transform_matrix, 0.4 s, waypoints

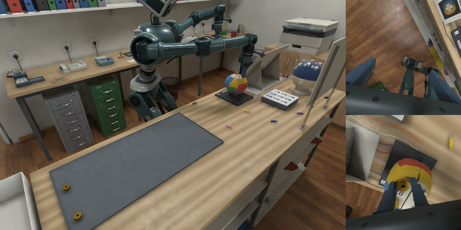R 588 21 164, 0 0 -100, 8 -100 0, 29. L 368 331 284, 0 0 -100, 19 -98 0, 110. Base. Camera 536 -1217 642, -27 79 -56, 95 31 -2
right matrix: 0.997 0.077 -0.002 0.588 0.077 -0.997 -0.002 0.021 -0.002 0.002 -1.000 0.164; gripper: 0.029
left matrix: 0.982 0.189 0.002 0.368 0.189 -0.982 0.000 0.331 0.002 0.000 -1.000 0.284; gripper: 0.110
base: 0.000 0.000 0.000

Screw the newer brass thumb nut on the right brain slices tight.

right matrix: 0.512 0.859 0.001 0.588 0.859 -0.512 -0.004 0.022 -0.003 0.003 -1.000 0.164
